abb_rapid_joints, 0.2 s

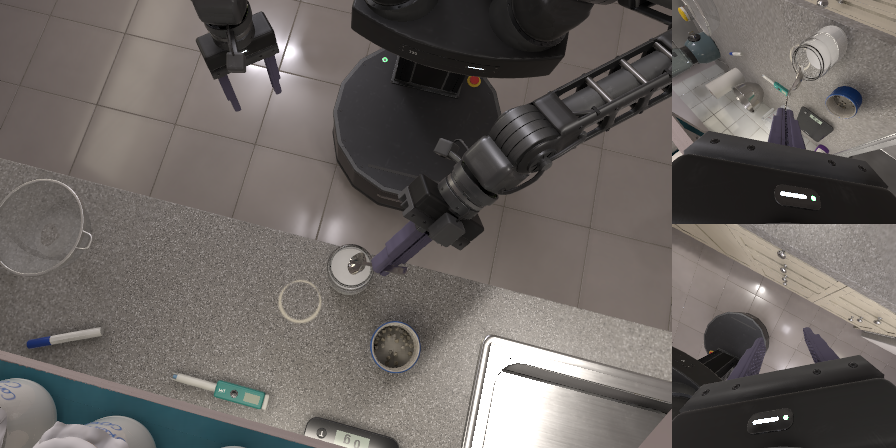R joints 110 19 111 109 -33 73 -32, 432 -329 159, 14 11 -98, 65 -76 0, 66. L joints 18 38 56 90 -65 34 -116, 678 -48 229, 64 -47 -61, 11 84 -53, 2. Torso joints 558. Camera 799 -90 968, -21 -5 -98, -25 97 0
T_ROB_R: MoveAbsJ [110.5,19.5,111.4,109.2,-33.4,72.6,-32.1], vmax, fine, tool0;
T_ROB_R: g_MoveTo 65.8;
T_ROB_L: MoveAbsJ [17.5,38.3,56.2,90.3,-64.7,33.5,-115.9], vmax, fine, tool0;
T_ROB_L: g_MoveTo 1.6;
Set_torso [558.0];

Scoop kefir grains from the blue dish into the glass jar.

T_ROB_R: MoveAbsJ [110.4,19.4,111.3,109.2,-33.3,72.6,-32.1], vmax, fine, tool0;
T_ROB_L: MoveAbsJ [17.4,37.6,54.7,87.2,-61.8,35.5,-109.0], vmax, fine, tool0;
T_ROB_L: g_MoveTo 0.0;
